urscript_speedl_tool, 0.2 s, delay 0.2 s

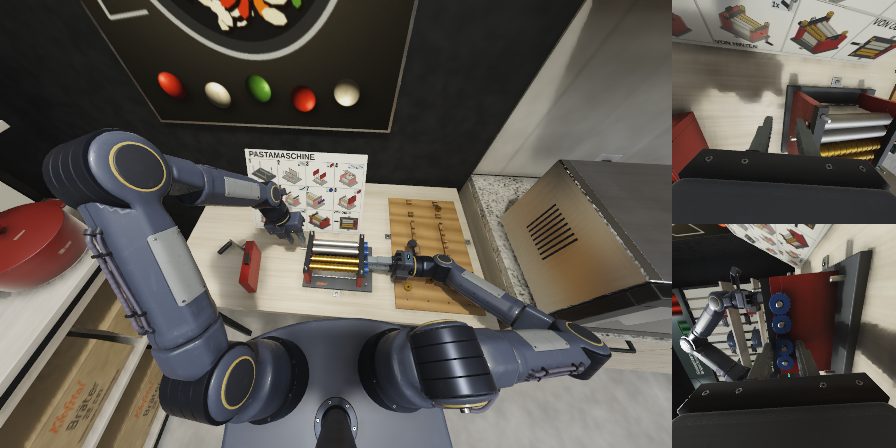R 109 659 309, -100 0 8, 0 100 0, 33. L -131 648 389, 26 97 -2, 96 -26 -8, 32. Base. Head -3 55. Camera 1595, 0 82 57, 100 0 0

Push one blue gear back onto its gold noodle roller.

speedl(in_tool([0.003, -0.044, -0.021, 0.00, 0.00, 0.00]), a=5) # right
rq_move(180) # right
speedl(in_tool([-0.002, 0.003, 0.004, 0.00, 0.00, 0.00]), a=5) # left
rq_move(181) # left
set_base([0.000, 0.000, 0.00])
set_head([0.00, 0.00])
